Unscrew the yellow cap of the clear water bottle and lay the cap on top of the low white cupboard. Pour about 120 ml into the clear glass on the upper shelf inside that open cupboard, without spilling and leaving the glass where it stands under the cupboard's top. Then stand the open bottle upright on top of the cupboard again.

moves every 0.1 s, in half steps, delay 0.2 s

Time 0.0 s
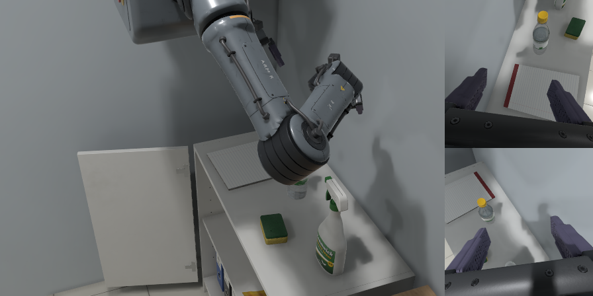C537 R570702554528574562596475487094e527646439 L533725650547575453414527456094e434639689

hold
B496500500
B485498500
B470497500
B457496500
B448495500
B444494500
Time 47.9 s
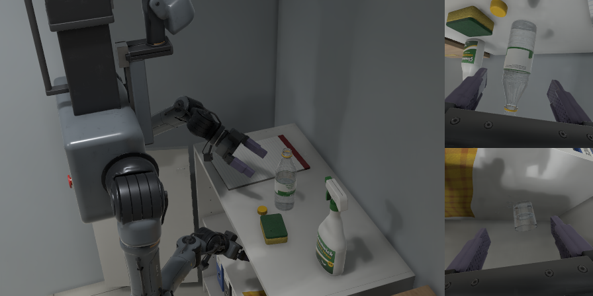C537 R509856585550571550429500570094e448793478 L523772592580548463542500591094e410781643

hold
hold
hold
hold
hold
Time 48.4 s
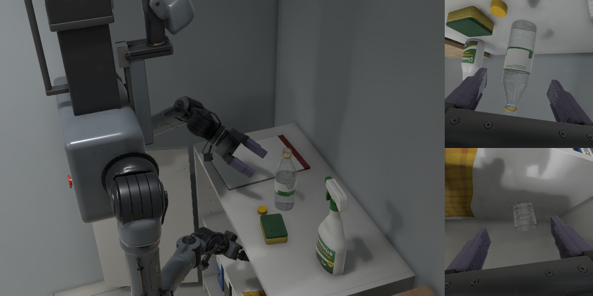C537 R509856585550571550429500570094e448793478 L523772592580548463542500591094e410781643

hold
hold
hold
hold
hold
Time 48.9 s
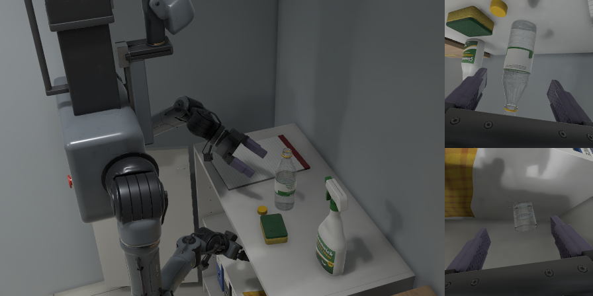C537 R509856585550571550429500570094e448793478 L523772592580548463542500591094e410781643

hold
hold
hold
hold
hold
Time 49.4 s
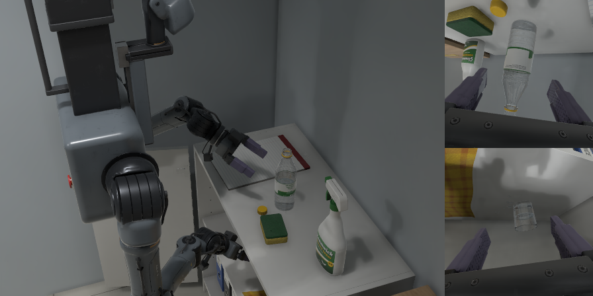C537 R509856585550571550429500570094e448793478 L523772592580548463542500591094e410781643

hold
hold
hold
hold
hold
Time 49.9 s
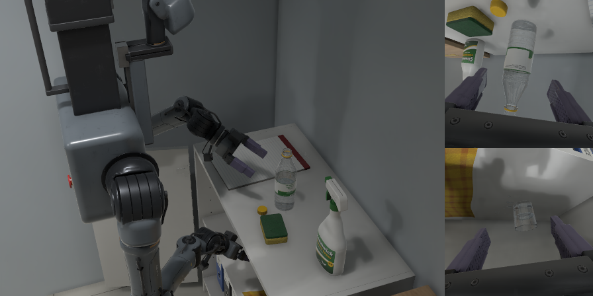C537 R509856585550571550429500570094e448793478 L523772592580548463542500591094e410781643

hold
hold
hold
hold
hold
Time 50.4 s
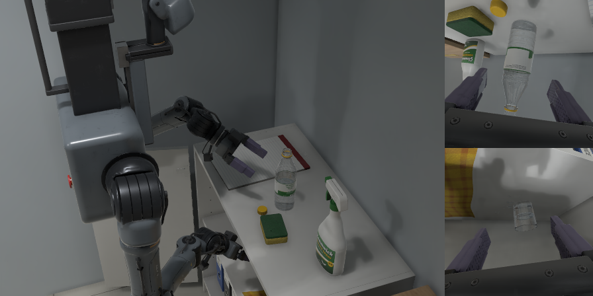C537 R509856585550571550429500570094e448793478 L523772592580548463542500591094e410781643

hold
hold
R489500497
R476500493
R458502488
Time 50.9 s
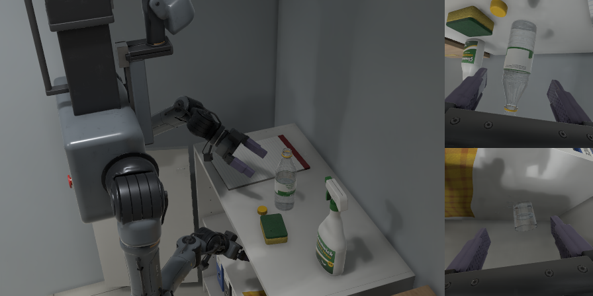C537 R509856585550571550429500570094e448793478 L523772592580548463542500591094e410781643

R444500483
R428500476e468496471
R422500474e466494469
R426500477
R440500482
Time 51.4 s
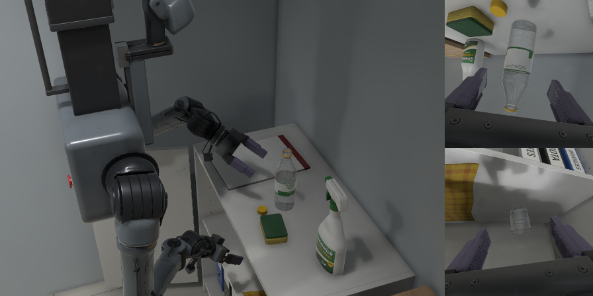C537 R496856581550571550429500570094e442793472 L523772592580548463542500591094e410781643

R458500488
R473500492
hold
hold
R500500500
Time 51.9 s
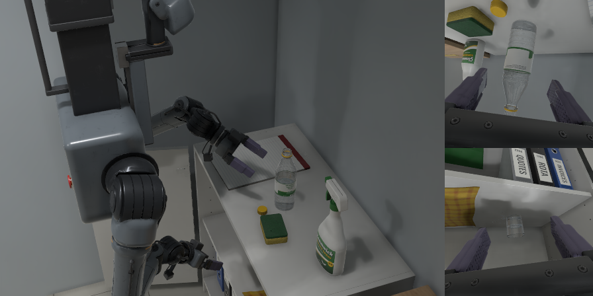C537 R481856576550571550429500570094e434791467 L523772592580548463542500591094e410781643

hold
hold
hold
hold
hold
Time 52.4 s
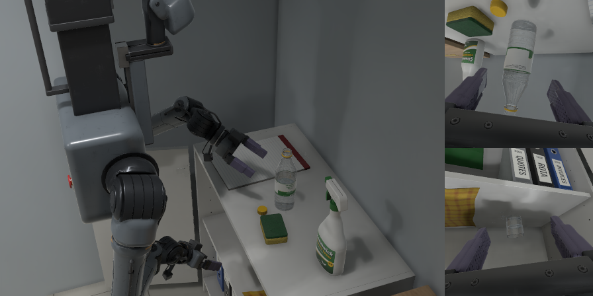C537 R481856576550571550429500570094e434791467 L523772592580548463542500591094e410781643

hold
hold
hold
hold
hold
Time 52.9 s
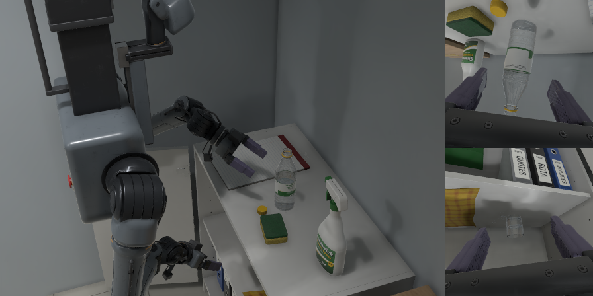C537 R481856576550571550429500570094e434791467 L523772592580548463542500591094e410781643

hold
hold
hold
hold
hold
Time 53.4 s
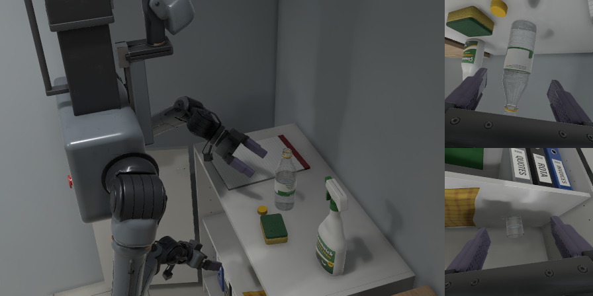C537 R481856576550571550429500570094e434791467 L523772592580548463542500591094e410781643

hold
hold
hold
hold
hold
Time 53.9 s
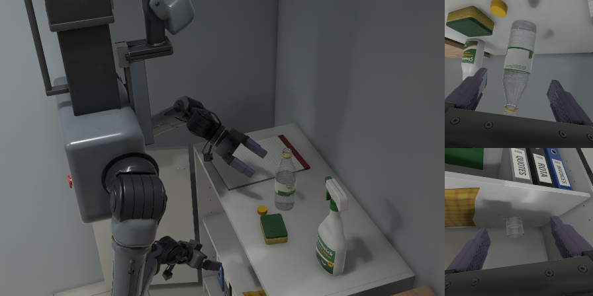C537 R481856576550571550429500570094e434791467 L523772592580548463542500591094e410781643

hold
hold
hold
hold
hold
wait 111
done
